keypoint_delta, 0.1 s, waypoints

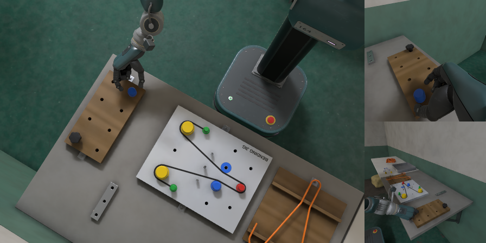R -171 1130 327, 11 74 -67, -99 0 -17, 31, tips 15 15 124, 14 79 125, 7 43 74, -10 40 66, -21 39 59. Base. Camera 1184, 0 98 18, 100 0 0

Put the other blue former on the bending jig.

R501512490506500503497500501t500500500i500499500m500500500r500500500l501500499 B500499500
